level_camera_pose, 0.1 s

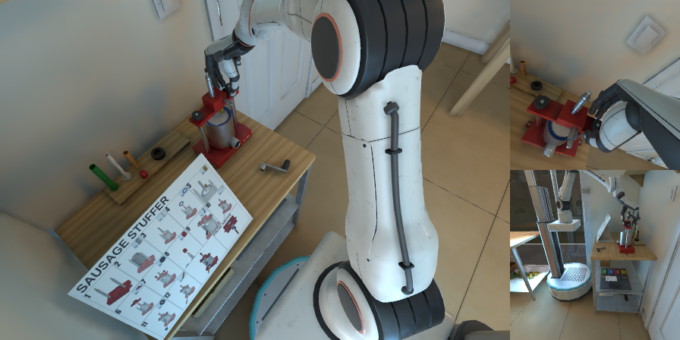R -126 604 676, -4 100 -6, -69 2 72, 38, tips 21 36 176, 33 96 178, 9 96 177, -14 57 94, -30 55 85. Base. Camera 1614, -4 86 52, 100 5 0
R469651419496600494431502572038t500500500i500500500m500500500r500500500l500500500 B500500500

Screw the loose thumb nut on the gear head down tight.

R477651421496600493431502572037t500501500i501500500 B500500501
